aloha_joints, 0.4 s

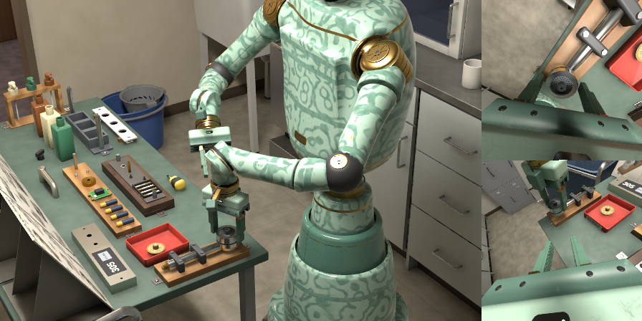R joints 33 36 -53 117 -140 56 -28, 414 -7 128, 28 77 -57, 94 -35 -2, 34. L joints 62 35 -72 94 97 -108 117, 473 180 66, 0 0 -100, 47 -88 0, 68. Torso joints 360. Base. Camera 1173 1668 1220, -39 -77 -50, -88 46 -3
[1.080, 0.619, -1.264, 1.645, 1.694, -1.878, 2.050, 0.62, 0.580, 0.621, -0.932, 2.045, -2.437, 0.975, -0.480, 0.31, 0.360, 0.000, 0.000, 0.000]

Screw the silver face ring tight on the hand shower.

[1.071, 0.615, -1.251, 1.640, 1.691, -1.889, 1.653, 0.43, 0.580, 0.621, -0.932, 2.044, -2.436, 0.975, -0.481, 0.31, 0.360, 0.000, 0.000, 0.000]
